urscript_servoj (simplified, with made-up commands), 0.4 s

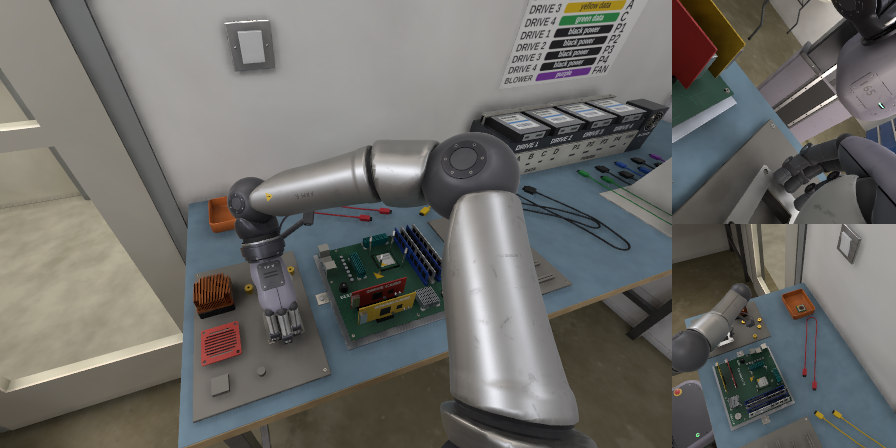R joints 128 31 44 96 152 90 49, 394 -108 27, 0 0 -100, -98 18 0, 45, tips 12 11 104, 17 67 105, 3 70 105, -11 62 102. Torso joints 652. Base. Head -30 42. Camera 124 -43 475, 64 -37 -67, -50 -87 0
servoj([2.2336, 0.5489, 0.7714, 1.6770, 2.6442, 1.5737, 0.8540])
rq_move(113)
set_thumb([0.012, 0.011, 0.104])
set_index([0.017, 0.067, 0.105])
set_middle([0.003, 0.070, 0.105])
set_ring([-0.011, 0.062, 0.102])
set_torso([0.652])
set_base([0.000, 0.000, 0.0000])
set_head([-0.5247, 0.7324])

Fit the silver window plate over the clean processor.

servoj([2.3396, 0.6053, 0.7819, 1.6273, 2.6712, 1.7390, 0.8415])
rq_move(160)
set_thumb([0.013, 0.025, 0.103])
set_index([0.017, 0.060, 0.104])
set_middle([0.003, 0.065, 0.104])
set_base([0.000, 0.000, -0.0001])
set_head([-0.5269, 0.7324])
